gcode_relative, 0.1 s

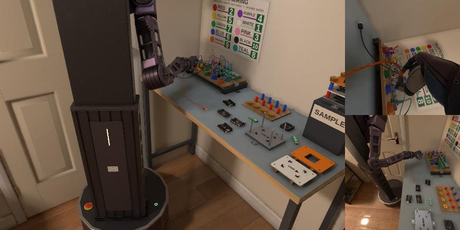R 261 -418 911, 33 -67 -67, 89 -2 46, 3, tips 14 27 91, 16 48 92, 6 38 53, -8 36 47, -18 35 43. Base. Camera -1058 -228 1446, 85 -4 -53, -4 -100 1

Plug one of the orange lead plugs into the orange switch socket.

G91 G1 X-3.7 Y-6.7 Z2.6 A3.5 B-0.6 C-4.4 S0.0
M100 (index) -0.4 1.1 0.6
